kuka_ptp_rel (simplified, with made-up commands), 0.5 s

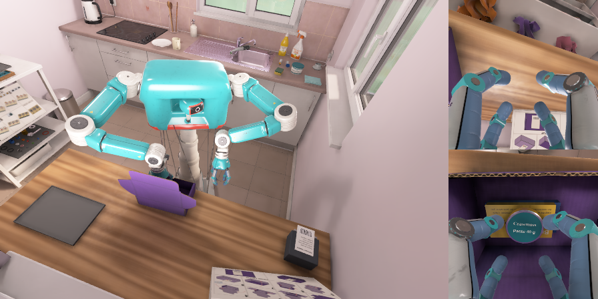R joints 76 44 -82 107 81 -79 56, 410 -143 955, 0 -2 -100, 93 38 0, 61, tips 0 -37 122, 37 0 123, 0 37 123, -37 0 123. L joints 84 48 -94 123 55 -71 52, 426 137 980, 42 -4 -91, -58 76 -30, 43, tips 0 29 124, 28 0 123, 0 -28 123, -28 0 124. Torso joints 533. Base. Camera 1027 -20 1840, -67 17 -72, 15 98 10

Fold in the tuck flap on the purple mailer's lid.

R: PTP_REL {A1 2.88, A2 4.60, A3 2.00, A4 6.88, A5 3.81, A6 -2.39, A7 2.50}
R: GRIP(46.9)
R: SET_thumb({thumb_x 0.0, thumb_y 4.3, thumb_z -0.1})
R: SET_index({index_x -4.9, index_y 0.0, index_z -0.4})
R: SET_middle({middle_x 0.0, middle_y -5.0, middle_z -0.4})
R: SET_ring({ring_x 5.0, ring_y 0.0, ring_z -0.4})
L: PTP_REL {A1 -0.71, A2 0.58, A3 -0.34, A4 1.16, A5 -1.11, A6 -0.36, A7 1.21}
L: GRIP(43.3)
SET_torso({t1 3.2})
